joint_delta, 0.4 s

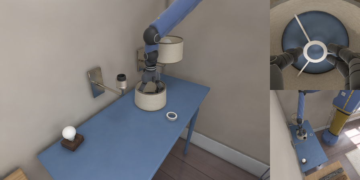R joints 83 30 -123 74 -53 4 -78, 846 -287 800, 0 0 -100, -82 -57 0, 58, tips 0 -41 177, 15 40 178, -15 40 178. Torso joints 888. Base. Camera 733 448 1323, 23 -81 -54, -97 -25 -3

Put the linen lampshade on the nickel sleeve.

R500500500500500500500479t500512498i500491499m500491499
